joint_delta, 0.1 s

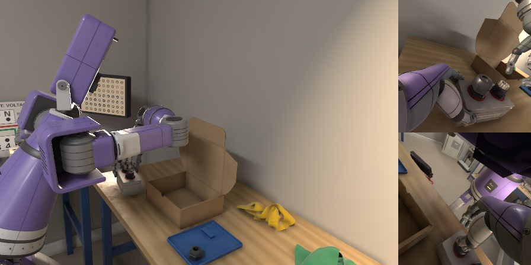R joints 121 4 -93 89 -53 103 67, 345 46 130, 0 0 -100, -93 -36 0, 28, tips 15 25 125, 24 68 125, 6 68 126, -10 40 65. L joints 2 65 2 123 111 -35 5, 364 168 46, -17 -82 -54, -98 21 0, 70, tips 15 -4 124, 23 -90 126, 6 -90 125, -10 -43 55. Torso joints 411. Base. Camera -155 -968 626, 61 74 -29, 78 -62 6

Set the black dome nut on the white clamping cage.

R499628501599513463562507t500495500i500505501m500505500r500500500 L500501499500499501502486t502468496i499515500m499516498r500500500 B500500500
